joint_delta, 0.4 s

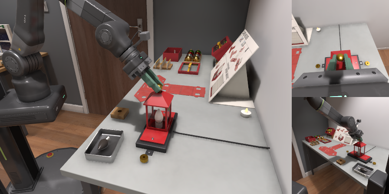R joints 26 37 85 1 14 -1, 620 -339 183, 62 -29 -73, -43 -90 0, 23. Torso joints 430. Base. Camera 520 -906 451, 9 88 -47, 99 -12 -4

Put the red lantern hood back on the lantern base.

R500505503499493501490
